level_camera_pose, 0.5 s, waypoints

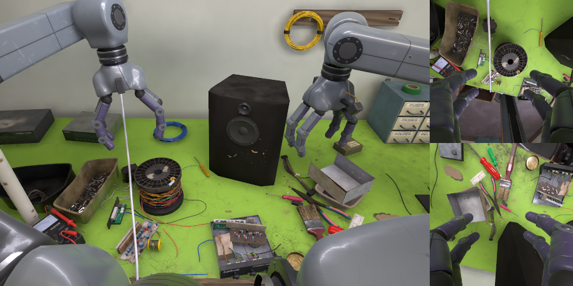R 264 418 577, 0 100 0, -94 0 -34, 103, tips 22 -65 176, 22 57 176, -22 57 176, -22 -57 176. L -197 388 566, 9 99 -8, 95 -6 31, 104, tips 22 65 176, 22 -58 176, -22 -58 176, -22 58 176. Camera 643, 0 59 81, 100 -1 0
R566604394500600500406500466103t500500500i500500500m500500500r500500500 L451597392509599492595494531104t500500500i500500500m500500500r500500500

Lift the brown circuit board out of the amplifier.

R565607389500600500425500434070t500518500i500484500m500484500r500516500 L468607385522597487579490561066t500482500i500523500m500523500r500477500
